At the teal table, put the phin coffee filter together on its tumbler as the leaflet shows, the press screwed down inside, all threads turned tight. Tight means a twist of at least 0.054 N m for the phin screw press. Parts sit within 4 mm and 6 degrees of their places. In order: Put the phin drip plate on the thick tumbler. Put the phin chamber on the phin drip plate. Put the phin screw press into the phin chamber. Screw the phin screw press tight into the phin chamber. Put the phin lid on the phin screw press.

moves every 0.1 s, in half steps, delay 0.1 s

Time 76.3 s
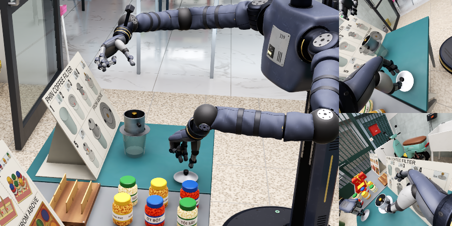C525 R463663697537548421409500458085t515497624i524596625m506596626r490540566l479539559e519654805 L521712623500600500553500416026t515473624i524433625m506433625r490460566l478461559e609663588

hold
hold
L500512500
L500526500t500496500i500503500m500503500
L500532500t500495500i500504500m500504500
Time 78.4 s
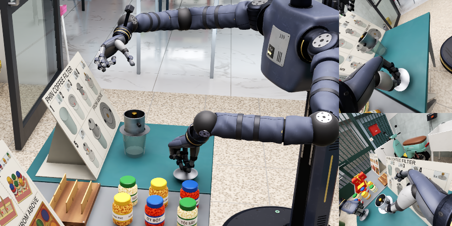C525 R463664696537548421409500458085t515497624i524596625m506596626r490540566l479539559e519654805 L520716624500600500556500417007t515464624i523444625m507440626r490460561l479460555e609665589

L450418547498480499500i500503499m499506497r500499497l500499498e452476507
L438416556498478499500e436474514
L435418562500478500500e428474521
L438420559502480501500r499499499l500499499e429470524
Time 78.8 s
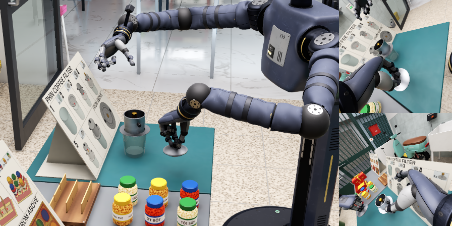C525 R463663697537548421409500458085t515497624i524596625m506596626r490540566l479539559e519654805 L509697634500600500569500427007t515464624i524444624m506440625r490459557l479459552e596659591

L445428551500482500500m500507497
L455440541500484500500t500491497l500499499
L466458531500488500500r500499499
L475470523500492500500t499490497
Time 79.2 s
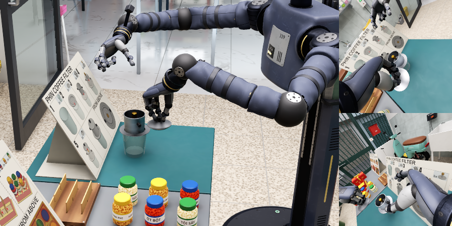C525 R463664697537548421409500458085t515497624i524596625m506596626r490540566l479539559e519654805 L498682645500600500577500437007t515464624i524445624m506440625r490458557l478458551e584653596

L489484512r500499499
hold
L501498498m500508497
Lt500489497
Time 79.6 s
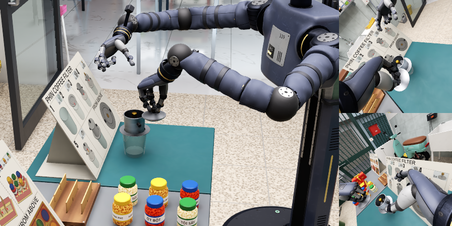C525 R463664697537548421409500458085t515497624i524596625m506596626r490540566l479539559e519654805 L495680647501600500579499438007t515464624i524445624m506440625r490457556l478458551e582652598

L500500500
Lt500489496m500508496
Lm500509496
Lt500488496
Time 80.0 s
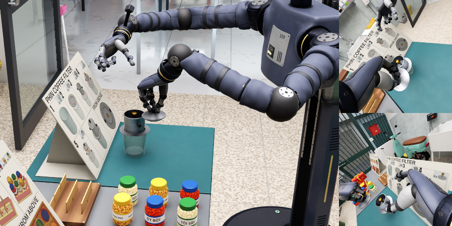C525 R463663697537548421409500458085t515497624i524596625m506596626r490540566l479539559e519654805 L495679647500600500579500438006t515464624i524445624m506440626r490457556l478458551e582652598

L498500503
L479500520
L458500541501500503500
L445500556
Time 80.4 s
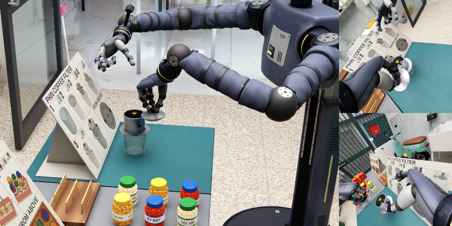C525 R463663696537548421409500458085t515497624i524596625m506596626r490540566l479539559e519654805 L494680648500600500579500438006t515464624i524445624m506440625r490457556l478458551e580652599

L441502558
L450504550499500502500
L465508537
L481516521
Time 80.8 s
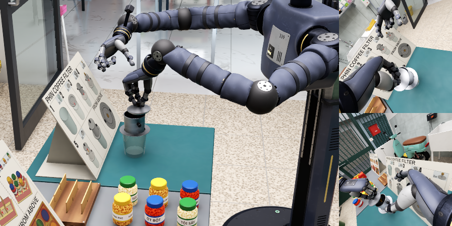C525 R463664697537548421409500458085t515497624i524596625m506596626r490540566l479539559e519654805 L482680660499600500579500438006t515464624i524445624m506440625r490457556l478458551e569652609

L493522508
L498518499
hold
hold
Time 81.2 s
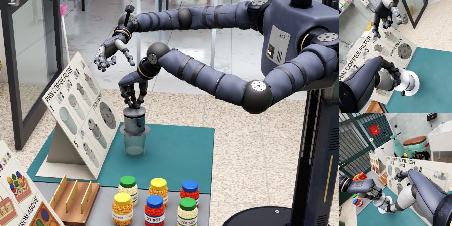C525 R463663697537548421409500458085t515497624i524596625m506596626r490540566l479539559e519654805 L479684663499600500579501438006t515464624i524445624m506440625r490457556l478458551e567654612

L502498501
hold
hold
L500502500i499502500m499510495
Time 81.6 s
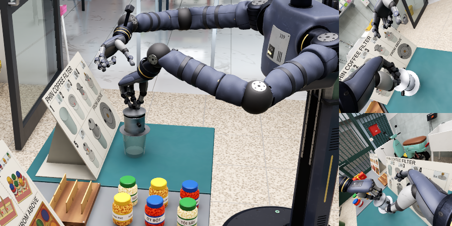C525 R463663697537548421409500458085t515497624i524596625m506596626r490540566l479539559e519654805 L479684663499600500579501438006t515464624i524445624m506440625r490457556l478458551e567654612

L500504500
L500506500
L500508500
L500508500
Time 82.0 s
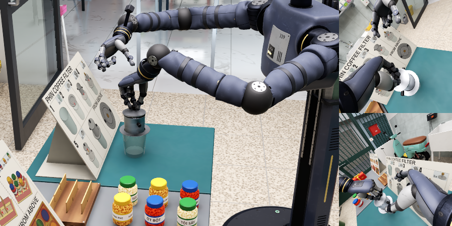C525 R463663697537548421409500458085t515497624i524596625m506596626r490540566l479539559e519654805 L479685663499600500579501438006t515464624i523444625m506440625r490457556l478458551e567654612

L500506500t500491497i500502499m500507497
L500504500t500497499i500501500m500502499
L500504500t500501500i500499500m500499500
Lt500502500i500497500m500498500
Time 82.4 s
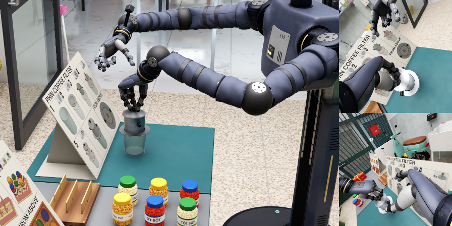C525 R463663697537548421409500458085t515497624i524596625m506596626r490540566l479539559e519654805 L479686663499600500579501438008t515465624i524444625m506439625r490457556l478458551e567655612

Lt500503500i500496500m500497500
R500500500 Lt500504500i500495500m500496500
Lt500506500i500493500m500493500r500500503l501502502
Li500494500m500493500r500501504l500501503
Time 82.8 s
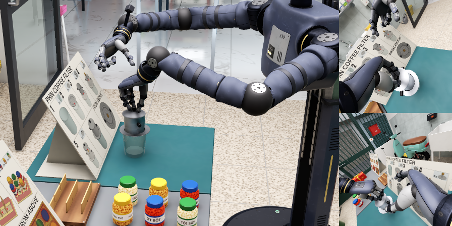C525 R463663697537548421409500458085t515497624i524596625m506596626r490540566l479539559e519654805 L479687663499600500579501438016t515468624i524440625m506436625r490457556l478458551e567655612

Lm500499500r500502507l501502506
L500494500t500502500i500497500m501500500r500501504l500501504
L501474498r500500504
L503452495r500500502l500500502e496470495
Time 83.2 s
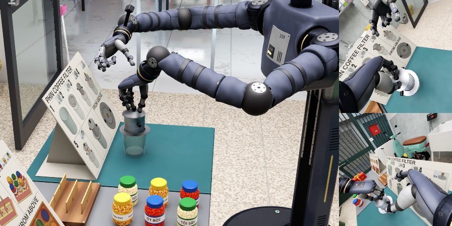C525 R463663697537548421409500458085t515497624i524596625m506596626r490540566l479539559e519654805 L479686663499600500579501438024t515472624i524434625m506432625r490459562l478461557e567655612

L512440491501500498500r500500502
L525440484r500500502
L543442477m500501500l501500501
L559446469r500501501
